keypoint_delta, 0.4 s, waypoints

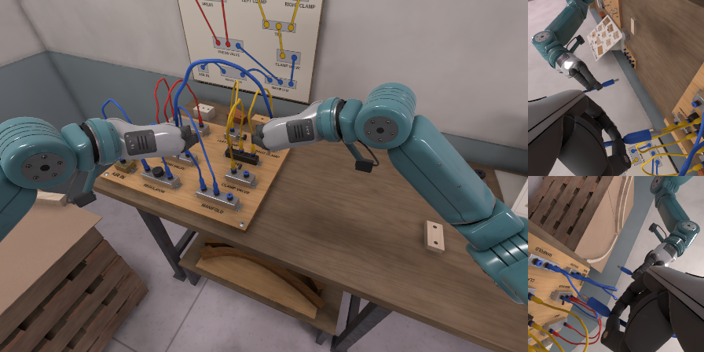R 10 292 409, -30 46 84, -93 4 -35, 0, tips 19 38 107, 19 52 108, 7 45 63. L -162 293 397, 6 44 89, -100 6 3, 0, tips 18 -38 106, 19 -52 108, 7 -45 63. Base. Head -7 46. Camera 585, 0 72 70, 100 0 0

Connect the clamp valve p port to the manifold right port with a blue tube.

R444580535541493510531497514t501517489i504484488m500501500 L503597528445496494452488508t503476483i506522481m500500500 B500500500
